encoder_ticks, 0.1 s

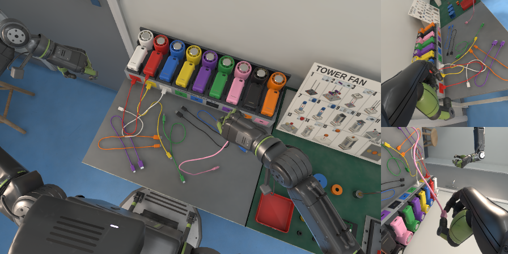R joints 133 72 -107 124 117 -42 -69, 440 -170 309, 78 16 -60, -19 98 1, 5, tips 17 33 106, 18 61 108, 7 45 63, -10 43 56, -22 42 51. L joints 118 73 -102 92 129 -82 -53, 431 336 221, 0 -1 -100, -28 96 -1, 26, tips 16 -19 106, 16 -75 107, 6 -44 74, -10 -40 66, -21 -39 59. Torso joints 331. Base. Camera 167 -133 951, 30 10 -95, 35 -94 1
3566,2868,829,3455,3384,1575,1267,5,17,33,106,18,61,108,7,45,63,-10,43,56,-22,42,51,3395,2874,885,3090,3515,1115,1445,26,16,-19,106,16,-75,107,6,-44,74,-10,-40,66,-21,-39,59,331,0,0,2048

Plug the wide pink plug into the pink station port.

3595,2859,888,3425,3483,1519,1213,0,18,43,102,20,51,102,7,45,62,-10,43,56,-21,41,52,3394,2874,885,3090,3515,1116,1445,26,16,-19,106,16,-75,107,6,-44,74,-10,-40,65,-22,-39,59,332,0,0,2048
